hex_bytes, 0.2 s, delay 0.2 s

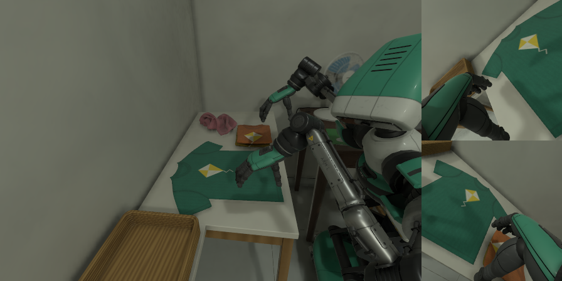R 245 359 800, 0 100 0, -99 0 14, 96, tips 15 -8 124, 21 103 125, 4 105 125, -12 103 122, -28 102 104. L 112 420 490, 0 100 0, 97 0 -25, 96, tips 15 8 124, 21 -103 125, 4 -104 125, -12 -103 122, -28 -102 104. Base. Camera 553, -4 48 88, 100 9 0

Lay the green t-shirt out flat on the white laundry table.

79F82095C8047FD72749E80285480A8007DB8048007DC8008007DE80080C7CF81C8F68B08C88077F987A4AA8027AC80A80082580480082880080082280080C83181C800800800
